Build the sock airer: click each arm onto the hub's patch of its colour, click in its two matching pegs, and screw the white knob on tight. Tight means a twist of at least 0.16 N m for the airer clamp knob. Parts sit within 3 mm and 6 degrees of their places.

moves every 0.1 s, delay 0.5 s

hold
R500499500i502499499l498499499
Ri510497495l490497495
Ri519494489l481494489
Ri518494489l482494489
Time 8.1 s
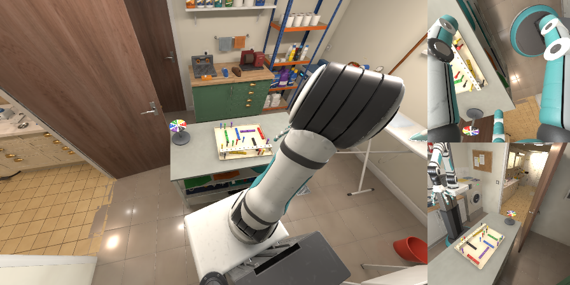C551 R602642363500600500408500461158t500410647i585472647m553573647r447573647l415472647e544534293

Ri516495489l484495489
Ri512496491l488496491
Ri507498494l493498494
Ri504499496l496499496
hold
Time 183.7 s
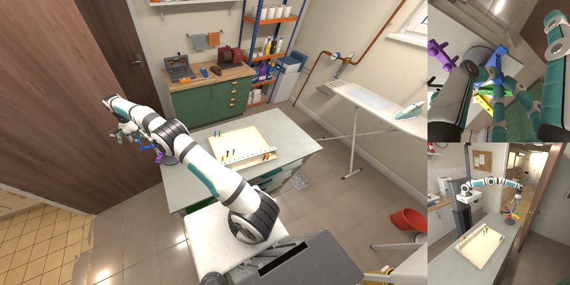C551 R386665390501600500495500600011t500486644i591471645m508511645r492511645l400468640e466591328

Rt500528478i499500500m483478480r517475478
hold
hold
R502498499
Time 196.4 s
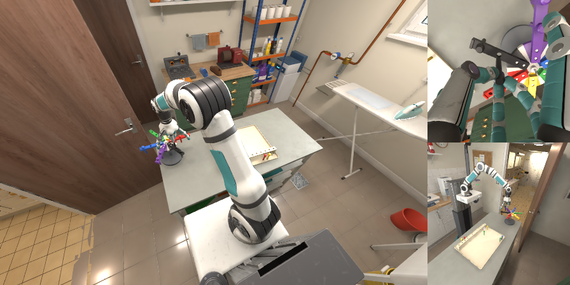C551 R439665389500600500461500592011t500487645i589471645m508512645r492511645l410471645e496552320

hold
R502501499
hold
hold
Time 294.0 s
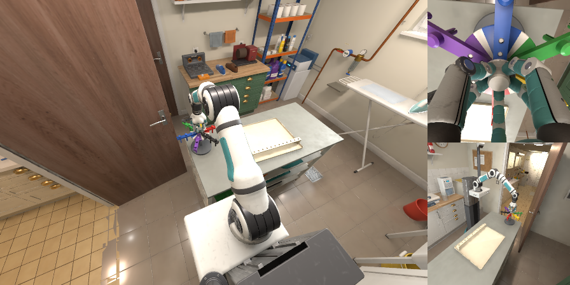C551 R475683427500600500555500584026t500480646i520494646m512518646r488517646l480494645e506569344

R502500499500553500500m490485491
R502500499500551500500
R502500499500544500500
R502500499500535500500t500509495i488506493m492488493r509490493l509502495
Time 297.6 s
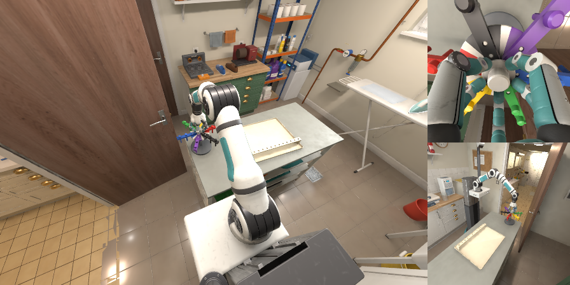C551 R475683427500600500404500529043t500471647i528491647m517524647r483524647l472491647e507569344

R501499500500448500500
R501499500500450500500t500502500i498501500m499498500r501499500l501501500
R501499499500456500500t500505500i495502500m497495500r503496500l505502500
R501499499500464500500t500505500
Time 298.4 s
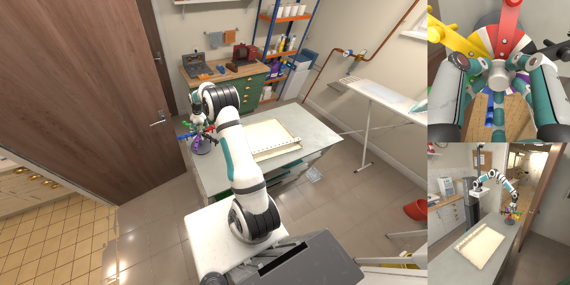C551 R475683427500600499471499404042t500471647i528491647m517523647r483524647l472491646e506570344

R501500499t500514493i480506489m487481489r512484489l521507489
hold
hold
Rr512484490
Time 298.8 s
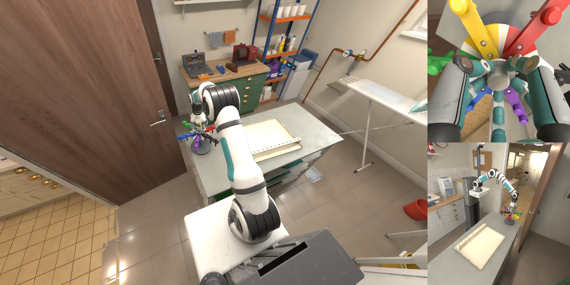C551 R475683427500600500512500401037t500475647i525492648m516523648r484521647l473491647e507569344

R501500499500501500500
R501500499500503500500
R501500499500505500500
R501500499500508500500
R501500499500513500500
R501500499500522500500
R501500499501531500500
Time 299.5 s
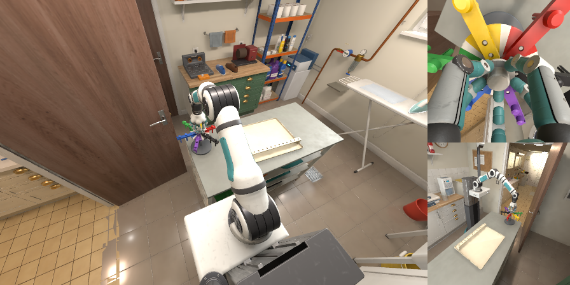C551 R475683427500600500514500401036t500475647i525492647m516523648r484521647l473491647e506569344

R501500499501541500500
R501500500500549500500
R501500500500552500500
R502500499500552500500
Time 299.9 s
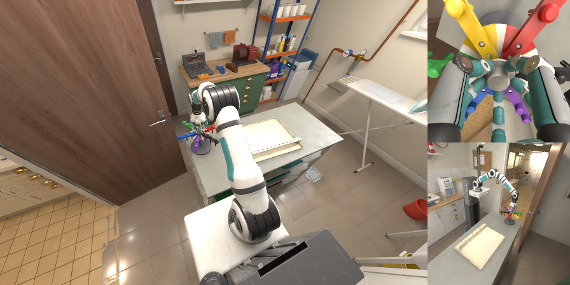C551 R475683427500600499502499400036t500475647i525492647m516522648r484521647l473491647e506569344

R502500499501552500500
R502500499501553500500
R502500499500553500500
R502500499500552500500
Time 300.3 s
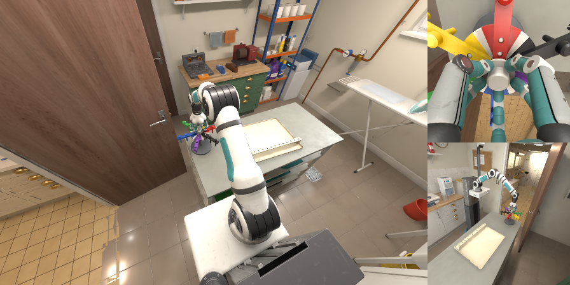C551 R475683427500600500446500416036t500475647i525492647m516522648r485521647l473491647e506569344

R502500499500552500500
R502500499500552500500
R502500499500552499500
R502500499500552499500
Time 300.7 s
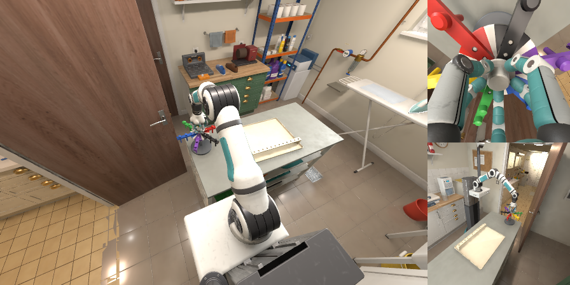C551 R475683427500600500402500479036t500475647i525492647m515523648r484521647l473491647e507569344

R502500499500552500500
R502500499500552500500
R502500499499552500500
R502500499499552500500
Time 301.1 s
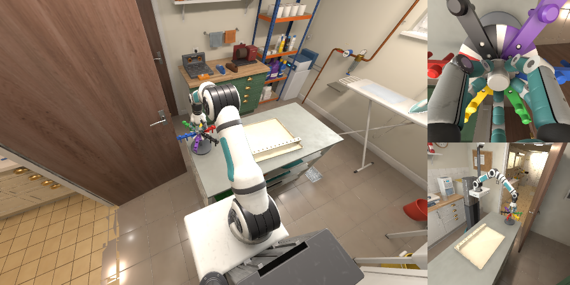C551 R475683427499600500416499554037t500475647i525492647m516523648r484521647l473491647e507569344

R502500499500553500500
R501500498500553500500
R501500499499552500500
R501500499499552500500
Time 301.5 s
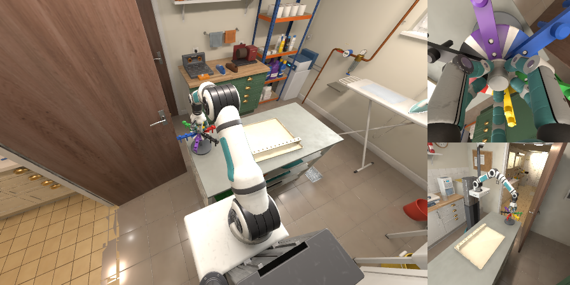C551 R475683427500600501479499598037t500475647i526492647m516523648r485521647l473491647e507569344

R501500499500552500500
R501500499500552500500
R501500499500552500500
R501500499500552501500
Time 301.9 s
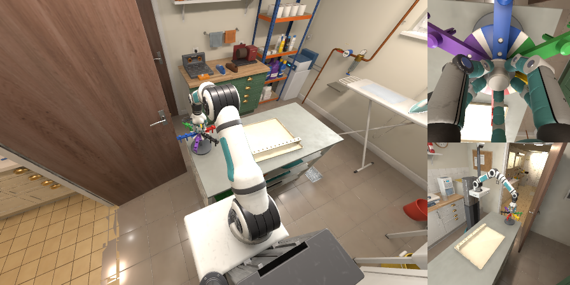C551 R475683427500600501555499584037t500475647i526492647m516523648r485521647l473491647e507569344

R501500499500552501500
R501500499500551500500
R501500499500544500500
R501500499500536501500t500513493m488482489l520507490
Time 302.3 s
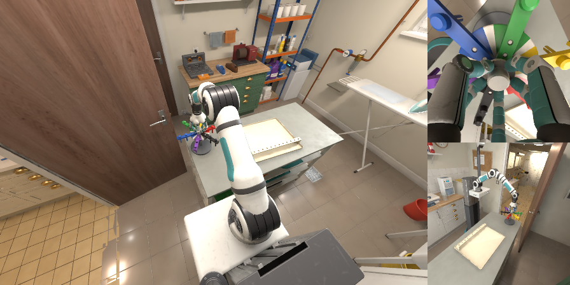C551 R475683427501600500598499520036t500475647i526492647m516523648r485521647l473491647e506569344

R501500499500526501500t500509495i485504492m491486492r509488493l516506493
R501500499500516500500t500502498i494501497m497494497r503496497l507503497
Rt500497500i501499499m501500499r499502499l500501499
R501500500500498500500t500497500i502500499m501502499r498503500l499500499
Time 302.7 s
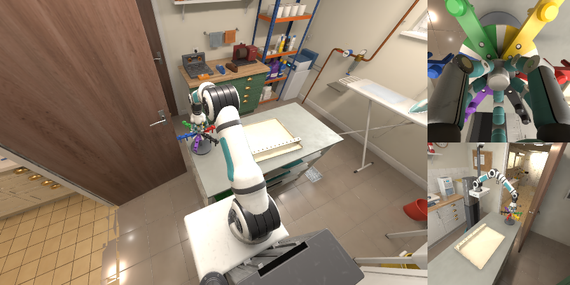C551 R475683427501600500584499446036t500475647i526492647m516522648r485521647l473491647e506569344

R501500500500492501500t500496500r498503500
R501499500501487501500t500498500i502500500
R501499499501479500500i501500500
R501499499500470500500l499501500
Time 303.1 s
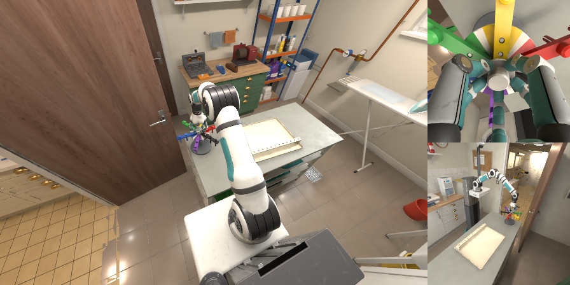C551 R475683427500600499555499417037t500474647i526491647m516522647r485521647l473491647e506570344

R501499499500459500500l500501500
R501499499500452500500
R501498499500449500500
R501499499500448500500
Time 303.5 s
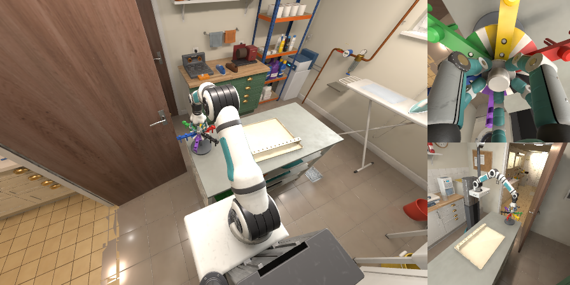C551 R475684427500600500563500422042t500471647i527491646m517524646r483523647l473491646e507570344

R501499500500447500500
R501499500500447500500
R501499499500448500500
R501499499500448500500
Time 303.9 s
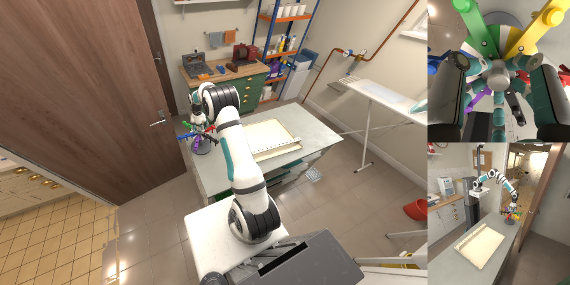C551 R475684427500600500595500470043t500471647i528492646m517524647r483524647l472491646e506569344

R501499499500448500500
R502499499499448500500
R502499499499448500500
R501499500500448501500
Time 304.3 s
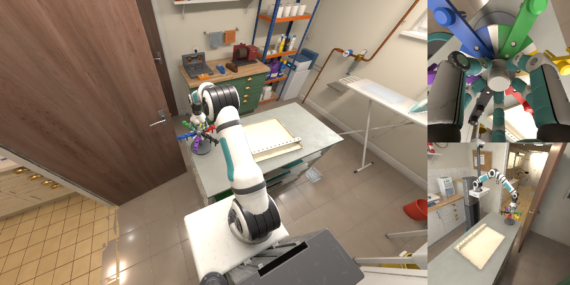C551 R475684427501600500588499547043t500471647i528491646m517524647r483524647l472491646e506569344

R501499500500448501500m500499500
R501499499500448500500
R501499499500448500500
R501499499500448500500
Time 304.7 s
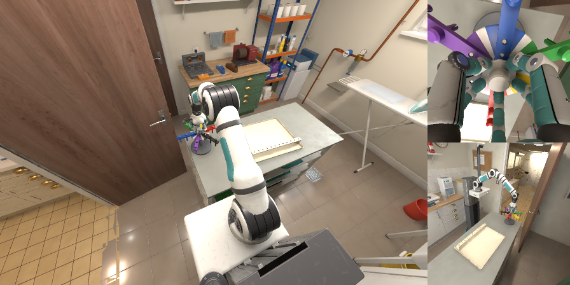C551 R475684427501600500529500596043t500471647i528491646m517524647r483524647l472491646e506569344

R501499499500448500500
R501499499500447500500
R501499499500447500500
R501499500500448500500
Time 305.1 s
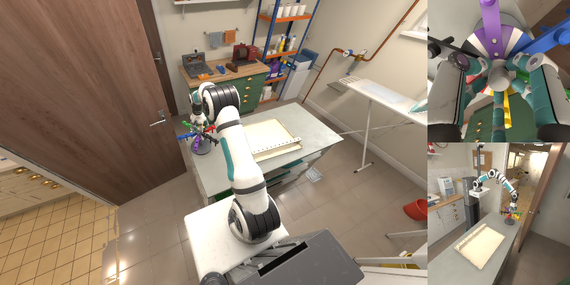C551 R475684427500600500453500588043t500471647i528491646m517524647r483524647l472491646e506569344

R501499500500448500500
R501499499500448501500
R501499499500448501500
R502499499501448500500
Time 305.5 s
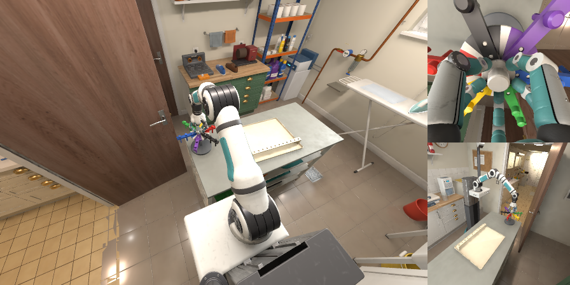C551 R475684427500600500404500529042t500471647i528491646m517523647r483524647l472491646e506569344

R502499499501448500500
R501499499500449500500t500502500i499500500m499499500r501499500l501500500
R501499499500456500500t500505500i496501500m497496500r503496500l504501500
R501499499500464500500
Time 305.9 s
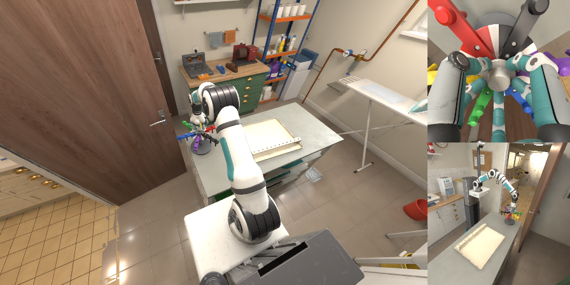C551 R475684427500600499412500452042t500471647i528491646m517523647r483524647l472491646e506570344

R501499499500475500500t500505500i496501500m500499500r503496500l499500500
R501500500500484500500t500505500i500499500m501500499r500499500l500501499
R501500500500492500500t500501500i497501499m498497499r501498499l503502499
Rt500505497i491502496m494491496r506492496l510503497
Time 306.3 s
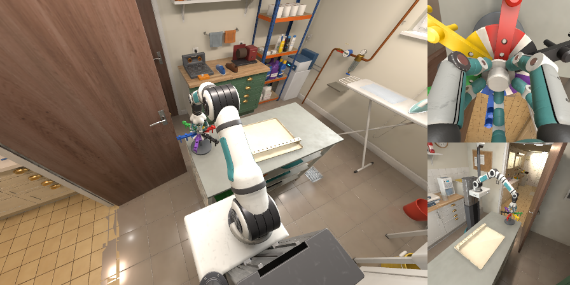C551 R475684427500600500471500404042t500471647i528491646m517523647r483524646l472491646e506569344

Rt500510494i484505492m490485492r510486492l516505493
Rt500513493i480506490m487482489r513483489l520507490
hold
hold
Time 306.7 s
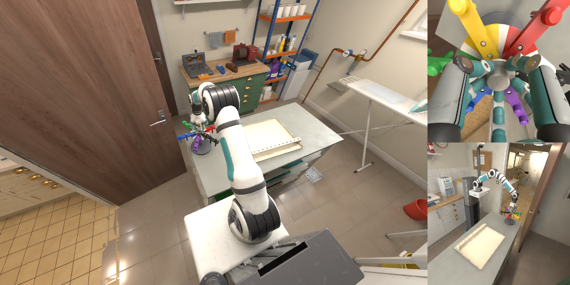C551 R475683427500600500512500401036t500476647i527492647m516523647r484521647l473491647e506569344

R501500499500501500500
R501500499500503500500
R501500499500505500500
R501500499500508500500
R501500499500513500500
R501500499500521500500
R501500499500531500500
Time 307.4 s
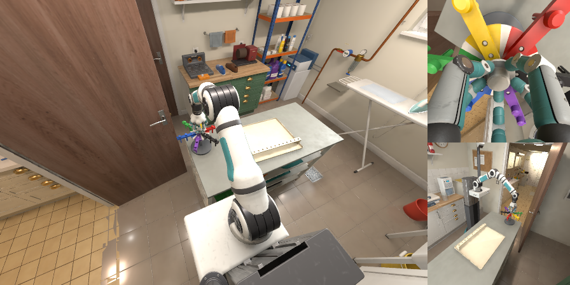C551 R475683427500600500514500401036t500476647i526491647m516522647r484521647l473491647e506570344

R501500499501541500500
R502500499501548500500
R502500499500552500500
R501500499500553500500
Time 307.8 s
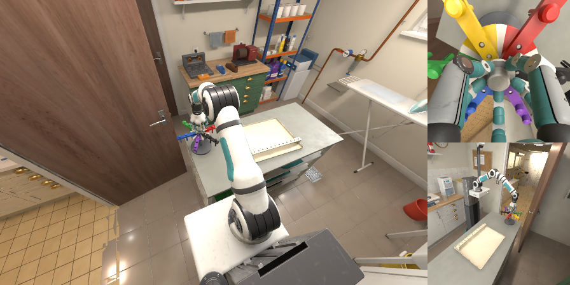C551 R475683427500600499501499400036t500476647i526491647m516522647r484521647l473491647e506570344

R501500499500552500500
R502500499500552500500
R502500499500552500500
R502500499500552500500
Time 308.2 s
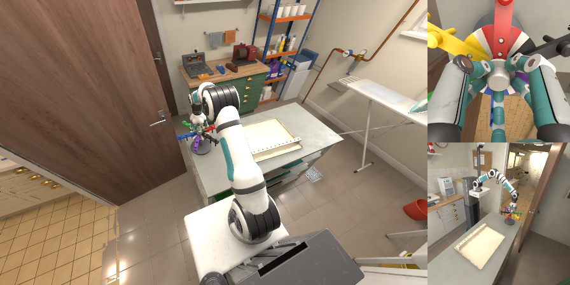C551 R475684427500600500446500416036t500476647i526491647m516522647r484521647l473491647e506569344

R502500499500552500500
R502500499500552500500
R502500499500553500500
R502500499500553500500
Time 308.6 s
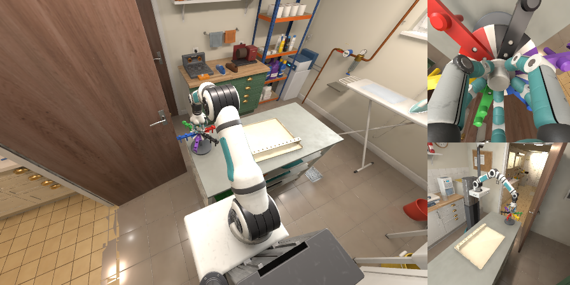C551 R475684427500600500402500479036t500476647i526491647m516522647r484521647l473491647e506569344

R502500499500552500500
R502500499500552500500
R501500499500552500500
R501500499500552500500
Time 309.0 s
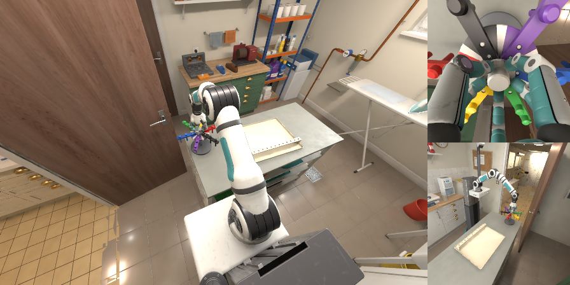C551 R475684427500600500416500554036t500476647i526491647m516522647r484521647l473491647e507569344

R502500499500552500500
R502500499500552500500
R501500499500552500500
R501500499500552500500
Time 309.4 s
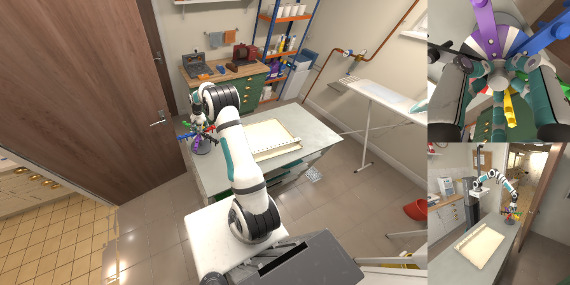C551 R475684427500600500479500598036t500476647i526491647m516522647r484521647l473491647e507569344

R501500499500552500500
R501500499500552500500
R501500499500552500500
R501500499500553500500
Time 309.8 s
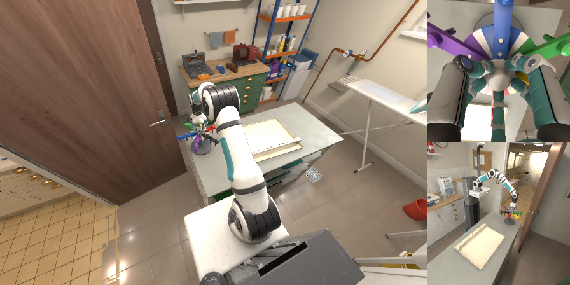C551 R475684427500600500555500584036t500476647i526491647m516522647r484521647l473491647e506569344

R501500499500553500500
R501500499500551500500
R501500499500544500500
R501500499500535500500t500513494m487483490r512483490
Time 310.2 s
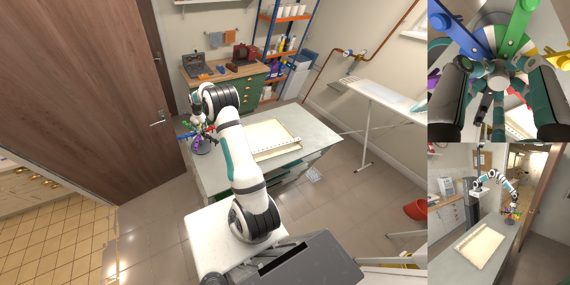C551 R475684427500600500598500521036t500476647i526491647m516522647r484521647l473491647e506569344

R501500499500525500500t500509496i485505493m490487493r509488493l515505493
R501500499500516500500t500501498i494502497m496495497r503496497l506502497
Rt500496500i500500499m500501499r499501499l500500499
R501500499500499501500t500495500i501500499m501501499r499502499
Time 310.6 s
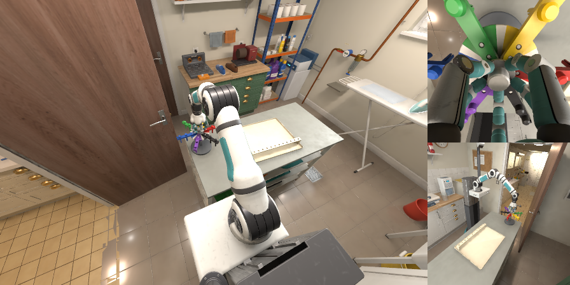C551 R475684427500600500584500445036t500476647i526491647m516522647r484521647l473491647e506570344

R501500499500492501500t500495501m501502500r498503500l499500500
R501499499500487500500t500498500i501500500r499502500
R501499499500479500500
R501499500500470500500
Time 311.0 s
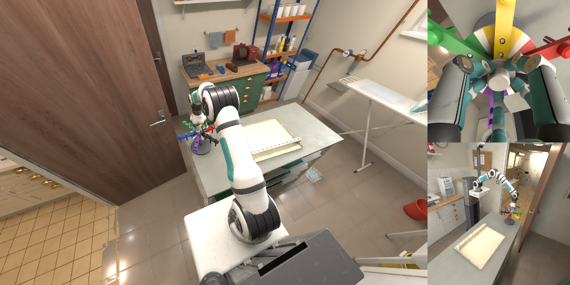C551 R475684427500600500555500417036t500476646i527491647m516522647r484521647l473491647e506570344

R501499500500459500500
R501499499500451500500
R501499499500449500500
R501499499500448500500m500499500
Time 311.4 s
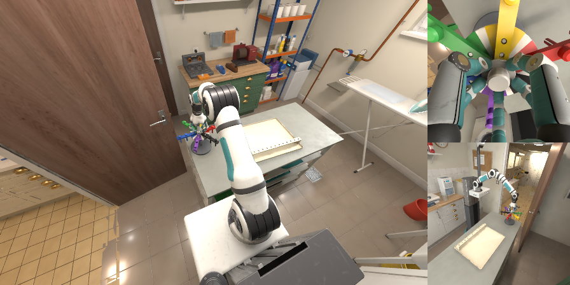C551 R475684427500600500563500422042t500471647i528492646m517523647r483523646l473491646e506570344

R501499500500448501500
R501499500500448501500
R502499499500448500500
R501499499500448500500
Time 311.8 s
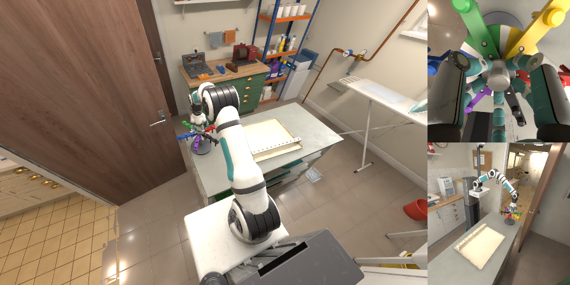C551 R475684427500600500595499470042t500471646i528491646m517524647r483524646l472491647e506570344

R501499499500448500500
R501499499500448500500
R501499499500447500500
R501499499500447500500
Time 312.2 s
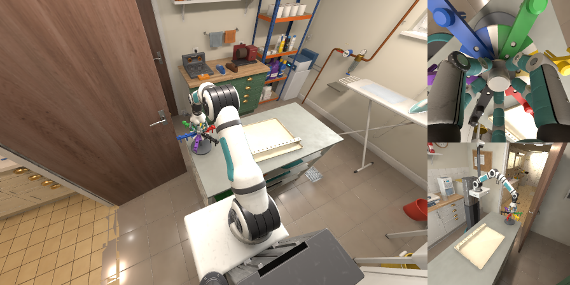C551 R475684427500600500589500546042t500471646i528491646m517523647r483524646l472491647e506570344

R501499499500448500500
R502499499500448500500
R502499499500448500500
R501499499500448500500
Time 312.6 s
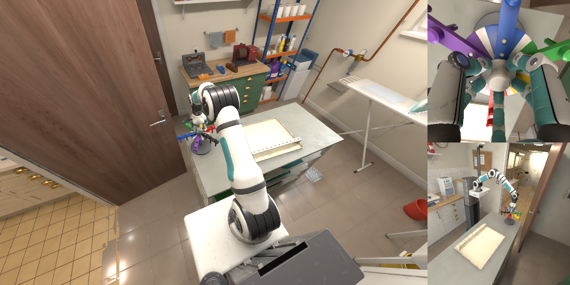C551 R475684427500600500530500595042t500471646i528491646m517523647r483524646l472491647e506569344

R501499500500448500500
R501499500500448500500
R501499499500448500500
R501499499500448500500
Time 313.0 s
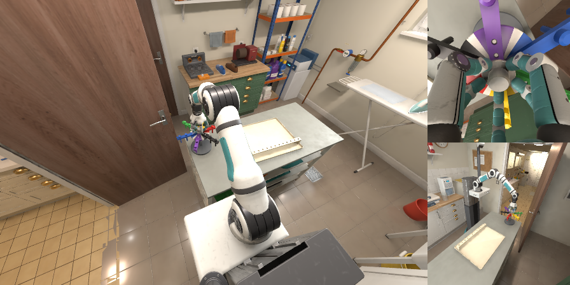C551 R475684427500600500453500588042t500471646i528491646m517523647r483524646l472491647e506569344

R501499499500448500500
R501499499500448500500
R501499499500448500500
R501499500500447500500
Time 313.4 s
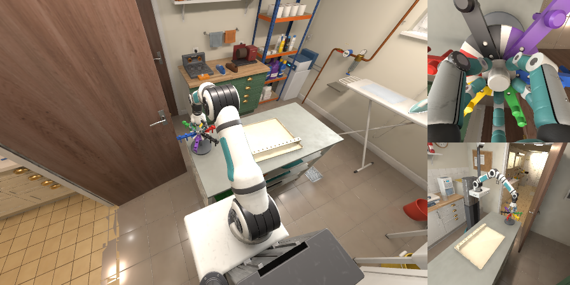C551 R475684427500600500404500529042t500471646i528491646m517523647r483524646l472491647e507569344

R501499500500447500500
R501499499500449500500t500501500i499500500m499499500r501499500l501501500
R501499499500456500500t500504500i496501500m497496500r503496500l505502500
R502499499500465501500
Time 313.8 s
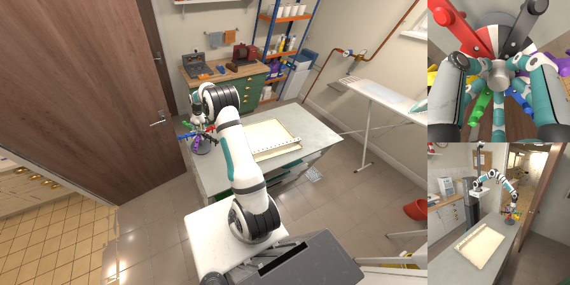C551 R475684427500600500412500453042t500471646i528491646m517523647r483524646l472491647e506570344

R502499499500475501500t500504500i498500500m497496500l501500500
R502500499500484500500t500504500i500500499m500500499r500501499l500500499
R501500499500492500500t500504500m500500499r500501499
Rt500502499i494502498m496495498r504496498l507503498
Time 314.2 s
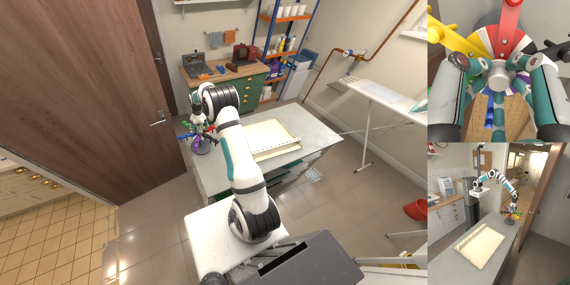C551 R475684427500600499472500404042t500471646i528491646m517523647r483524646l472491647e506570344

Rt500507496i487504495m492488494r508489495l513505494
Rt500511494i481506492m488483491r512484492l520507491
Rt500512493i480507490m487482489r513483490l521508489
hold
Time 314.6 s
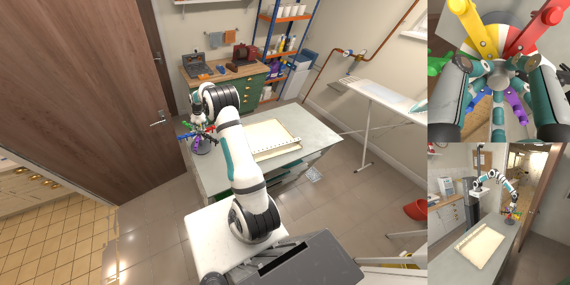C551 R475684427500600499512499401036t500475647i527491647m515521647r483522647l473490647e506570345

R501500500501501500500l521508490
R501500500501502500500
R501500500500504500500t500512494
R501500500500508500500
R501500500501513500500
R501500500501522500500
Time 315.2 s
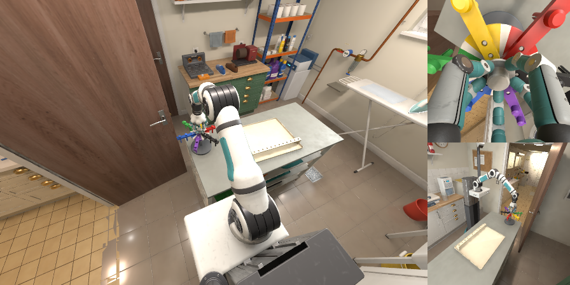C551 R475684427500600499514499401036t500475646i527491647m516521647r484522647l473490647e506570344

R502500500500531500500
R502500500500541500500
R502500500501549500500
R502500499501552500500
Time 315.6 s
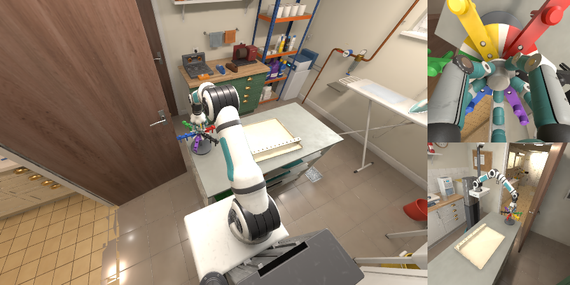C551 R475684427500600499507499400034t500478645i527491647m516521647r484522647l474490647e506570345

R502500499500553500500
R502500500500553500500
R502500499500553499500
R502500499500553499500
